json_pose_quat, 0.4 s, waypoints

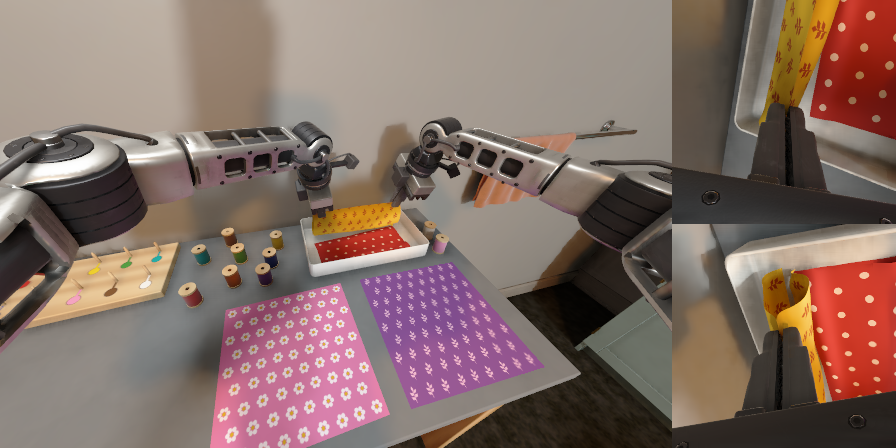R 626 -245 106, 35 17 -92, -92 -10 -37, 2. L 604 -39 107, 37 -8 -93, -93 -11 -36, 2. Base. Camera 126 -12 424, 79 -11 -60, -14 -99 0
{"right": {"position": [0.626, -0.245, 0.106], "rotation": [0.180, -0.739, 0.645, -0.078], "gripper": 0.002}, "left": {"position": [0.604, -0.039, 0.107], "rotation": [0.096, -0.725, 0.662, -0.167], "gripper": 0.002}, "base": [0.000, 0.000, 0.000]}

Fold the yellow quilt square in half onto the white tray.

{"right": {"position": [0.606, -0.247, 0.091], "rotation": [0.183, -0.739, 0.643, -0.081], "gripper": 0.001}, "left": {"position": [0.583, -0.041, 0.092], "rotation": [0.102, -0.723, 0.661, -0.171], "gripper": 0.004}, "base": [0.000, 0.000, 0.001]}
